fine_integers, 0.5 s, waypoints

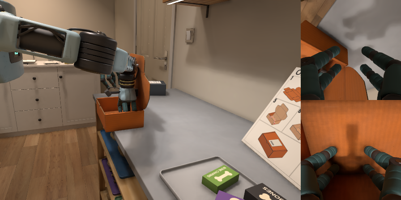R 490 -29 18, 0 2 -100, 1 100 2, 44, tips 19 -31 131, 19 30 131, -19 30 131, -19 -30 131. L 484 175 118, 27 -19 -94, 70 71 6, 35, tips 18 25 131, 19 -26 131, -19 -26 131, -19 25 131. Base. Camera 261 -812 335, 38 88 -28, 92 -38 3
49000,-2918,1806,-212,-31366,-267,4436,1855,-3060,13113,1857,2996,13115,-1857,3006,13093,-1857,-3014,13105,48368,17504,11780,10740,26005,-993,3491,1838,2537,13086,1857,-2574,13124,-1857,-2557,13147,-1857,2524,13099,0,0,0

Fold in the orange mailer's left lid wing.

49167,-2955,1103,-487,-31405,-292,4435,1855,-3098,13111,1857,3049,13107,-1857,3015,13087,-1857,-2974,13144,53591,17307,11688,16681,20110,-2192,3458,1838,2542,13083,1857,-2574,13111,-1857,-2582,13095,-1857,2580,13092,4,-3,1
